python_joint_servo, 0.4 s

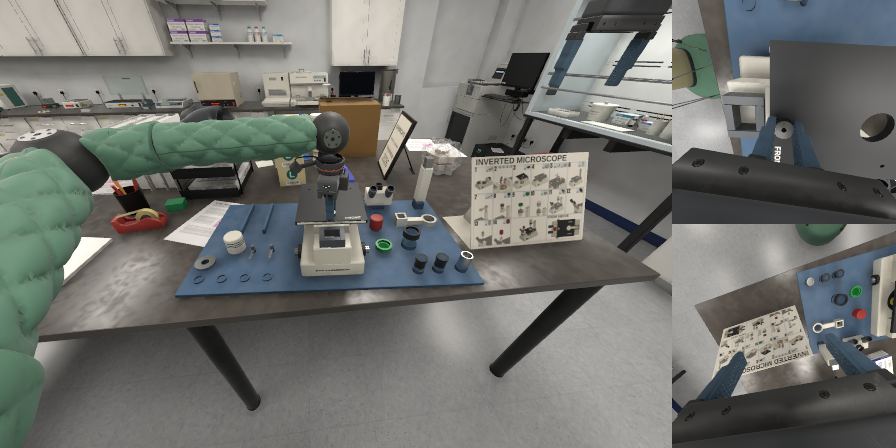R joints -14 128 27 93 127 -95 19, 678 -528 1377, 0 0 -100, 0 100 0, 110. L joints 98 31 -89 112 98 -92 -17, 665 -4 1070, 0 0 -100, 99 -16 0, 23. Torso joints 642. Base. Head -1 36. Camera 149 -6 1416, 80 -2 -60, -3 -100 0
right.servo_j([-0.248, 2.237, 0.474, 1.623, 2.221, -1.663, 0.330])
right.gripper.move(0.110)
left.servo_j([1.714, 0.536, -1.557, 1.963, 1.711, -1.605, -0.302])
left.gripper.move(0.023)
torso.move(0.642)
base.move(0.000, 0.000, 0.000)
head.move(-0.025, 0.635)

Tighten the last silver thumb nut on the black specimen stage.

right.servo_j([-0.248, 2.236, 0.474, 1.625, 2.221, -1.663, 0.330])
left.servo_j([1.684, 0.533, -1.522, 1.963, 1.693, -1.632, -1.208])
left.gripper.move(0.000)
